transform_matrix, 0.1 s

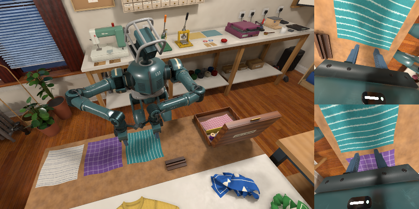R 441 -231 91, 0 0 -100, 100 -1 0, 43. L 441 -40 91, 0 1 -100, -100 1 0, 43. Base. Camera 981 -115 864, -71 13 -69, 23 97 -6
right matrix: 0.007 1.000 0.001 0.441 1.000 -0.007 0.005 -0.231 0.005 0.001 -1.000 0.091; gripper: 0.043
left matrix: -0.008 -1.000 0.002 0.441 -1.000 0.008 0.009 -0.040 -0.009 -0.002 -1.000 0.091; gripper: 0.043
base: 0.000 0.000 0.000

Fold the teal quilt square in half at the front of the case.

right matrix: 0.016 1.000 0.000 0.440 1.000 -0.016 0.005 -0.232 0.005 0.000 -1.000 0.076
left matrix: -0.017 -1.000 0.002 0.442 -1.000 0.017 0.009 -0.040 -0.009 -0.001 -1.000 0.076
